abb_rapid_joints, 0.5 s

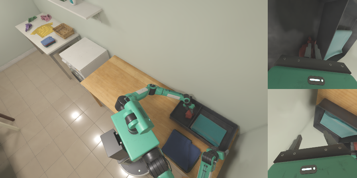R joints 7 59 -9 127 25 -66 172, 586 -410 256, 83 -9 -55, -38 62 -68, 80. L joints 61 15 -77 62 84 -53 54, 715 -25 48, 13 -55 -83, 25 -79 56, 10. Torso joints 713. Base. Camera 6 -233 1415, 20 50 -84, 87 -48 -8
T_ROB_R: MoveAbsJ [7.5,59.2,-9.0,127.0,25.2,-65.6,171.8], vmax, fine, tool0;
T_ROB_R: g_MoveTo 80.4;
T_ROB_L: MoveAbsJ [61.0,15.3,-76.5,61.7,84.5,-52.7,53.5], vmax, fine, tool0;
T_ROB_L: g_MoveTo 9.8;
Set_torso [712.6];
Set_base [0.0,0.0,0.0];

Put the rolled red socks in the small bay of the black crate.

T_ROB_L: MoveAbsJ [60.7,16.1,-77.7,62.0,82.9,-53.8,54.5], vmax, fine, tool0;
T_ROB_L: g_MoveTo 5.5;
Set_base [0.1,-0.2,0.0];
